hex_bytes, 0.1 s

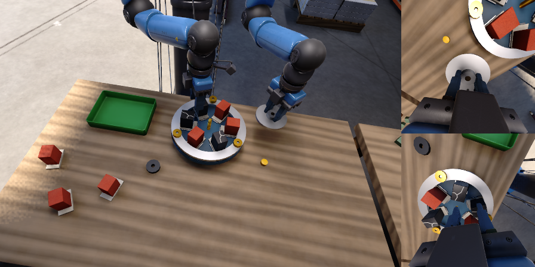R 28 510 460, -1 100 -1, -30 0 95, 40. L 283 518 433, -1 100 0, -54 0 84, 33. Base. Camera 673, 7 83 55, 100 -8 0

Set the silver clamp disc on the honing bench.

7338D180A8068099E29407767BE8E8802801883C1B800800800
